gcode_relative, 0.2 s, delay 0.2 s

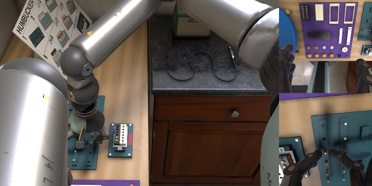R 504 -300 25, 5 0 -100, 100 8 5, 14, tips 0 -17 145, 23 101 130, 0 15 147, -23 102 129. L 484 -28 256, 0 0 -100, 0 -100 0, 126, tips 0 76 145, 23 -74 147, 0 -74 147, -23 -74 147. Base. Camera 311 150 769, 7 -66 -75, -100 -10 0

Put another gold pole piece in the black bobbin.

T1 G91 G1 X0.3 Y-0.6 Z-0.8 A0.0 B0.0 C0.0 S7.2
T1 M100 (thumb) 0.0 4.5 0.8
T1 M100 (middle) 0.0 -4.1 0.1
